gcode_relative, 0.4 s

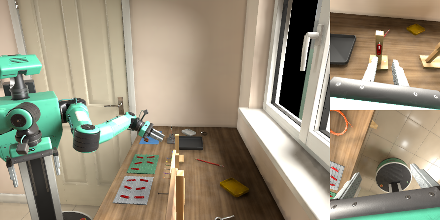R 606 26 258, 0 0 -100, 0 -100 0, 110. L 351 633 146, 57 67 -47, 74 -67 -7, 32. Base. Camera 1372 62 679, -82 48 -30, 51 86 -2

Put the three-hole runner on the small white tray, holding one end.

T2 G91 G1 X-3.8 Y19.9 Z-27.7 A2.9 B-6.9 C4.8 S31.8
